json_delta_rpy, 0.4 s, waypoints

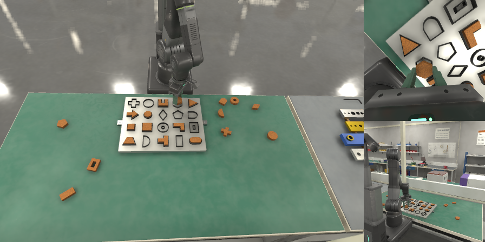R 287 30 57, 0 0 -100, 86 -50 0, 41. Base. Camera 1004 -47 853, -59 9 -80, 6 100 7

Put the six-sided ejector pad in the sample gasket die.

{"arm": {"position": {"x": 0.0, "y": 0.0, "z": -14.0}, "rotation": {"roll": 0.1, "pitch": 0.0, "yaw": 0.2}, "grip": 0.28}, "base": {"forward": -0.1, "left": -0.5, "turn_left": 0.0}}
